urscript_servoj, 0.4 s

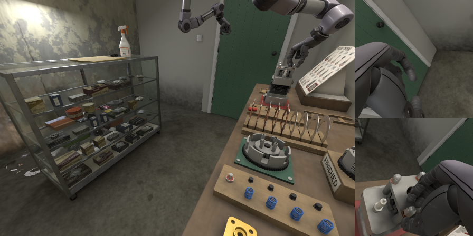R joints 6 34 78 71 -87 -92, 393 -412 1038, 0 0 -100, 12 99 0, 25, tips 15 27 124, 22 66 126, 5 67 125, -11 40 66, -27 37 59. L joints -5 14 126 10 -83 8, 431 315 1196, 0 0 -100, -100 0 0, 13, tips 15 -27 109, 23 -66 110, 5 -43 74, -11 -40 66, -27 -37 59. Torso joints 772. Base. Camera -475 -995 1143, 30 84 -46, 94 -33 1
servoj([0.1107, 0.5947, 1.3635, 1.2393, -1.5214, -1.6008]) # right
rq_move(189) # right
set_thumb([0.015, 0.027, 0.124]) # right
set_index([0.022, 0.066, 0.126]) # right
set_middle([0.005, 0.067, 0.125]) # right
set_ring([-0.011, 0.040, 0.066]) # right
set_little([-0.027, 0.037, 0.059]) # right
servoj([-0.0943, 0.2449, 2.2005, 0.1808, -1.4499, 0.1479]) # left
rq_move(221) # left
set_thumb([0.015, -0.027, 0.109]) # left
set_index([0.023, -0.066, 0.110]) # left
set_middle([0.005, -0.043, 0.074]) # left
set_ring([-0.011, -0.040, 0.066]) # left
set_little([-0.027, -0.037, 0.059]) # left
set_torso([0.772])
set_base([0.000, 0.000, 0.0000])

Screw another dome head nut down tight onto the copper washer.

servoj([0.1141, 0.5906, 1.3564, 1.2348, -1.5199, -1.6057]) # right
rq_move(200) # right
set_thumb([0.015, 0.030, 0.124]) # right
set_index([0.022, 0.062, 0.126]) # right
set_middle([0.005, 0.064, 0.125]) # right
set_little([-0.027, 0.038, 0.059]) # right
rq_move(220) # left
set_thumb([0.015, -0.027, 0.108]) # left
set_ring([-0.012, -0.040, 0.065]) # left
set_little([-0.027, -0.038, 0.059]) # left
